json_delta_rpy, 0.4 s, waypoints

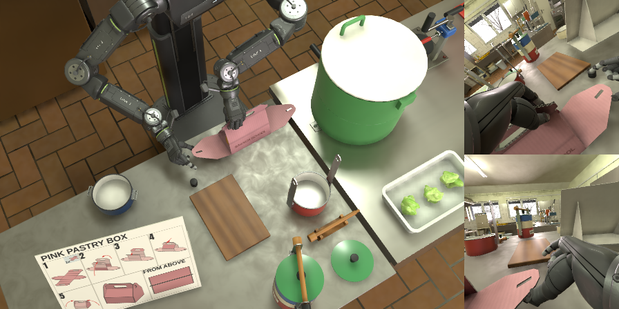R 476 -316 51, 64 51 -58, 75 -58 32, 48, tips 12 -2 104, 12 80 105, 5 37 62, -8 34 55, -18 33 50. L 476 -164 124, -3 -16 -99, -98 19 0, 0, tips 13 -35 104, 17 -46 104, 3 -46 105, -10 -46 101, -23 -44 92. Base. Camera 1170 -662 1628, -36 26 -90, 61 79 -1

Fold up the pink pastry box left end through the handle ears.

{"right": {"position": {"x": 1.7, "y": 4.5, "z": 4.4}, "rotation": {"roll": 0.5, "pitch": 0.1, "yaw": 1.7}, "grip": 0.60, "thumb": {"thumb_x": 0.3, "thumb_y": -0.6, "thumb_z": 0.0}, "index": {"index_x": -0.6, "index_y": -0.5, "index_z": 0.0}, "middle": {"middle_x": 0.0, "middle_y": -0.1, "middle_z": 0.3}, "ring": {"ring_x": 0.0, "ring_y": 0.1, "ring_z": 0.2}, "little": {"little_x": 0.1, "little_y": 0.1, "little_z": 0.0}}, "left": {"position": {"x": -0.7, "y": -0.7, "z": -0.5}, "rotation": {"roll": 0.1, "pitch": -0.1, "yaw": 0.0}, "thumb": {"thumb_x": 1.6, "thumb_y": -20.8, "thumb_z": -9.9}, "index": {"index_x": 0.0, "index_y": 13.3, "index_z": -6.5}, "middle": {"middle_x": 0.6, "middle_y": 6.0, "middle_z": -3.3}, "ring": {"ring_x": -0.7, "ring_y": 0.3, "ring_z": -0.3}, "little": {"little_x": 0.0, "little_y": -0.4, "little_z": 0.0}}, "base": {"forward": 0.0, "left": -0.1, "turn_left": 0.0}}
